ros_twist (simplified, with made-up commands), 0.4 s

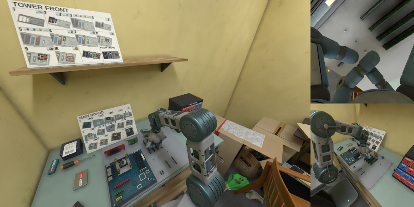R 451 -142 108, 1 -4 -100, 10 -99 4, 23, tips 0 -21 127, 124 0 138, 0 21 127, 22 0 125. Base. Camera 19 118 739, 76 -44 -48, -50 -87 0

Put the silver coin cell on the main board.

twist: {linear: {x: 0.105, y: -0.104, z: -0.020}, angular: {x: -0.07, y: -0.06, z: -0.36}}
gripper: {position: 0.023}
thumb: {thumb_x: 0.000, thumb_y: 0.000, thumb_z: 0.000}
index: {index_x: 0.000, index_y: 0.000, index_z: 0.000}
middle: {middle_x: 0.000, middle_y: 0.000, middle_z: 0.000}
ring: {ring_x: 0.003, ring_y: 0.000, ring_z: -0.025}
cmd_vel: {linear: {x: 0.000, y: 0.000}, angular: {z: 0.000}}
